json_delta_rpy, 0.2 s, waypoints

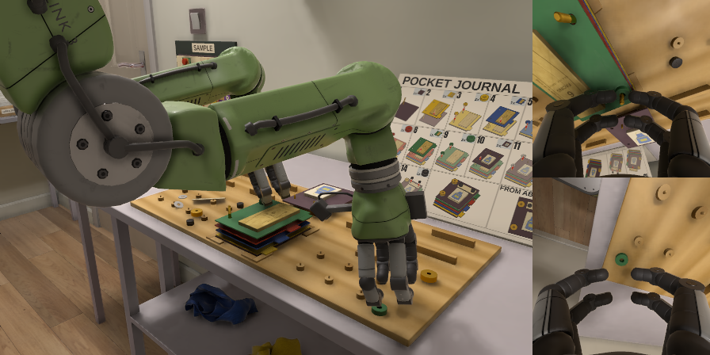R 366 -286 847, 8 -20 -98, 92 39 0, 27, tips 18 -23 130, 18 20 130, -18 21 130, -18 -20 130. L 477 48 854, 20 -11 -97, 49 87 0, 14, tips 18 16 131, 18 -14 131, -18 -11 129, -18 11 129. Base. Camera -100 -529 1183, 66 68 -33, 71 -70 -2

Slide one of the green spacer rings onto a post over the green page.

{"right": {"position": {"x": 1.3, "y": 1.9, "z": -12.6}, "rotation": {"roll": 0.1, "pitch": -0.1, "yaw": 0.0}, "thumb": {"thumb_x": 0.0, "thumb_y": 1.5, "thumb_z": 0.7}, "index": {"index_x": 0.0, "index_y": 1.1, "index_z": 1.0}, "middle": {"middle_x": 0.0, "middle_y": 1.0, "middle_z": 1.0}, "ring": {"ring_x": 0.0, "ring_y": -1.2, "ring_z": 0.8}}, "left": {"position": {"x": -0.3, "y": 0.4, "z": 3.4}, "grip": 0.15, "thumb": {"thumb_x": 0.0, "thumb_y": 3.0, "thumb_z": 0.0}, "index": {"index_x": 0.0, "index_y": -3.0, "index_z": 0.0}, "middle": {"middle_x": 0.0, "middle_y": -3.0, "middle_z": 0.0}, "ring": {"ring_x": 0.0, "ring_y": 3.0, "ring_z": 0.0}}}
